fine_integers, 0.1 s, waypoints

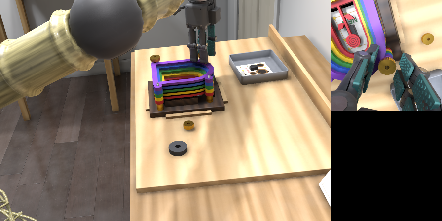R 798 -165 122, 0 0 -100, 82 58 0, 36. Camera 277 -1131 640, 32 78 -54, 90 -42 -8
79775,-16517,12169,14461,27846,-38,3616

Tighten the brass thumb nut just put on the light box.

79737,-16513,12215,4658,31045,-14,1319
